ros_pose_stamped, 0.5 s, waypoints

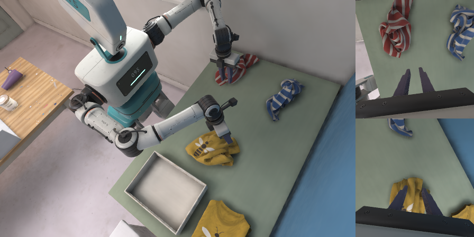R 574 28 127, 21 12 -97, 79 -61 9, 49. L 423 297 142, 8 0 -100, 100 -1 8, 29. Base. Camera 770 -321 1004, -43 30 -85, 80 57 -20
right_pose: {position: {x: 0.5743, y: 0.0281, z: 0.1273}, orientation: {x: -0.889, y: -0.442, z: -0.121, w: 0.009}}
right_gripper: {position: 0.0494}
left_pose: {position: {x: 0.4226, y: 0.2967, z: 0.1419}, orientation: {x: 0.710, y: 0.703, z: 0.029, w: 0.030}}
left_gripper: {position: 0.0295}
base: {forward: 0.0000, left: 0.0000, turn_left: 0.000}

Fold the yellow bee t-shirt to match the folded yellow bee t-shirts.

right_pose: {position: {x: 0.5815, y: 0.0332, z: 0.1247}, orientation: {x: -0.883, y: -0.452, z: -0.123, w: 0.006}}
left_pose: {position: {x: 0.4226, y: 0.2964, z: 0.1419}, orientation: {x: 0.710, y: 0.703, z: 0.029, w: 0.031}}
base: {forward: -0.0002, left: -0.0001, turn_left: 0.000}
